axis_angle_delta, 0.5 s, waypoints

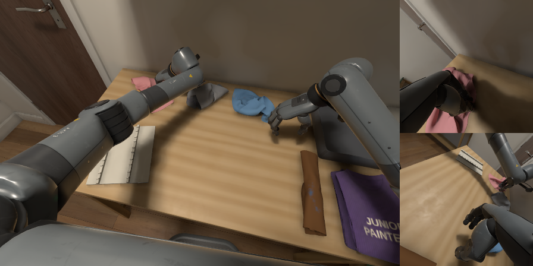R 501 -225 101, -3 -26 -97, 14 96 -26, 53, tips 17 12 124, 27 81 125, 6 81 125, -16 81 121. L 724 232 18, 1 1 -100, -34 -94 -2, 0, tips 15 -37 125, 24 -51 125, 6 -52 125, -13 -48 121. Base. Head 8 55. Camera 121 10 580, 57 8 -82, 14 -99 0

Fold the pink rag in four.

right position: 0.1 0.0 0.0; gripper: 5.3; thumb: 0.0 0.0 0.0; index: 0.0 0.0 0.0; middle: 0.0 0.0 0.0; ring: 0.0 0.0 0.0
left position: 0.0 0.1 0.8; rotation: -0.69 0.69 0.22 0.2; thumb: 0.3 -1.9 -0.6; index: -0.1 1.1 -0.4; middle: 0.0 0.5 -0.2; ring: 0.0 0.0 0.0
